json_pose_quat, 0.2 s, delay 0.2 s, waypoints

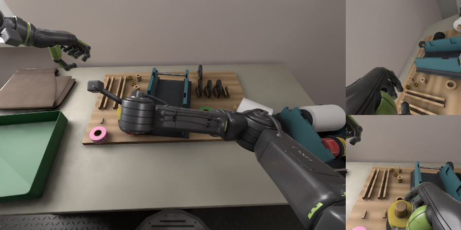R 441 154 128, 16 52 -84, 95 -30 -1, 33, tips 15 14 124, 15 79 125, 6 45 62, -10 43 56, -22 42 51. L 568 306 220, 7 -18 -98, -70 69 -18, 11, tips 17 -28 106, 18 -66 107, 6 -43 74, -10 -40 66, -21 -39 59. Base. Head 0 52. Camera 98 3 546, 62 0 -78, 0 -100 0
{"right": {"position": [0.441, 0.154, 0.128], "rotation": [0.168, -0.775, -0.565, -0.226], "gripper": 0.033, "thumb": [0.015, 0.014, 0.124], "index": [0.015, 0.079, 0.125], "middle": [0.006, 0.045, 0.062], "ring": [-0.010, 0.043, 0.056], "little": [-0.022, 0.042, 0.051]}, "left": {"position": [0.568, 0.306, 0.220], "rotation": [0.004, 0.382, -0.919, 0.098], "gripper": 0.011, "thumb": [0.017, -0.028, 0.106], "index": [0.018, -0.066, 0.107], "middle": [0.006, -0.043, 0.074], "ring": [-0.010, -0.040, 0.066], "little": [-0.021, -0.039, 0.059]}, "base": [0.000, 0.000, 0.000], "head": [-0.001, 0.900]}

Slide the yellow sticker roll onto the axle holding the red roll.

{"right": {"position": [0.440, 0.154, 0.087], "rotation": [0.169, -0.776, -0.562, -0.233], "gripper": 0.018, "thumb": [0.016, 0.036, 0.120], "index": [0.017, 0.059, 0.122], "little": [-0.021, 0.041, 0.053]}, "left": {"position": [0.567, 0.305, 0.220], "gripper": 0.012, "thumb": [0.018, -0.028, 0.106], "index": [0.017, -0.066, 0.107]}, "base": [0.000, -0.001, 0.000], "head": [-0.007, 0.900]}
